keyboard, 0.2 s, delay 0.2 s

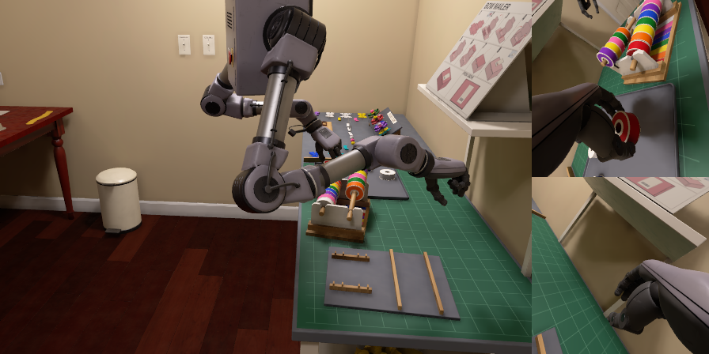R 449 453 998, 42 91 7, 82 -41 40, 30, tips 15 24 124, 22 69 125, 5 69 126, -11 40 66, -27 38 59. L 240 581 1562, 28 95 16, -59 4 80, 52, tips 15 -13 124, 23 -80 125, 5 -80 125, -11 -40 59, -27 -38 54. Base. Camera 670, 0 38 93, 100 0 0

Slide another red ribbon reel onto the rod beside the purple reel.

L> d15 r9 s21 k7 q2 j4 x15 ring 0 -1 -1 little 0 -1 -2
